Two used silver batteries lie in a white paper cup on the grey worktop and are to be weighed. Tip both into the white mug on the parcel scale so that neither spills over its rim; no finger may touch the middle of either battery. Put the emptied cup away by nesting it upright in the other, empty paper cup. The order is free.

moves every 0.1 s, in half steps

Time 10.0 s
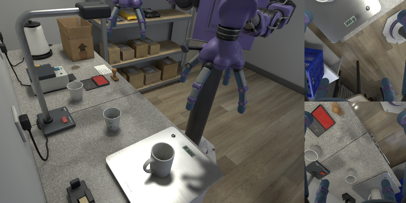C536 R480578496500600500571500429195t500390679i609500679m500609679r391500679 L558587382500600500429500571196t500610679i610500679m500390679r390500679

Rt500501500i504500498m500498500r502500500
Rt500504501i511500495m500493502r507500502
Rt500522506i512500494m500486504r514500504
Rt500522506i512500494m500486504r514500504
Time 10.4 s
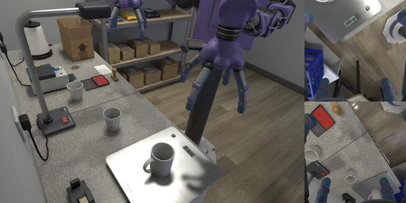C536 R480578496500600500571500429179t500402683i619500674m500601681r399500681 L558587382500600500429500571196t500610679i610500679m500390679r390500679

Rt500522505i510500494m500486503r514500503
Rt500518503i510500494m500486503r514500503
Rt500514501i509500494m500486502r514500502
Rt500511501i509500494m500486502r514500502
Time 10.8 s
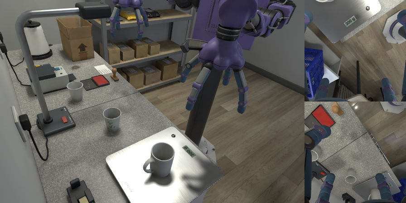C536 R480578496500600500571500429139t500425686i630500668m500584685r416500685 L558587382500600500429500571196t500610679i610500679m500390679r390500679

Rt500508499i509500493m500485501r515500501
Rt500507499i508500494m500486500r514500500
Rt500506499i505500496m500487500r514500500
Rt500507498m500489499r514500499
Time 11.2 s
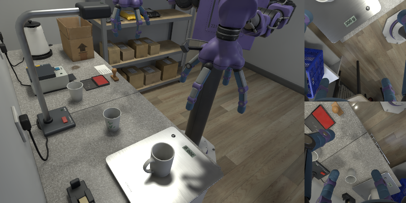C536 R480578496500600500571500429115t500434685i639500662m500568685r432500685 L558587382500600500429500571196t500610679i610500679m500390679r390500679

Rt500506498m500491499r514500499
Rt500506499m500493499r514500499
R504502499t500507498m500494499r514500498
R522506497498500501500t500507497m500495498r514500497 L505500497
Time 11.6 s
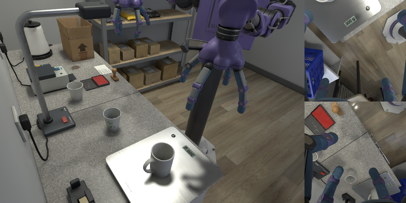C536 R480578496500600500571500429100t500441684i639500661m500560684r447500684 L558587382500600500429500571196t500610679i610500679m500390679r390500679

R544514494497500502500t500506497r514500497 L510500493
R561524490496502501500t500507496m500497498r514500496 L519500489501500497500
R570538486495504496500t500505498m500496498r513500496 L525500488501498494500
R571550481496508491500m500496498r513500496 L532498483501498494500
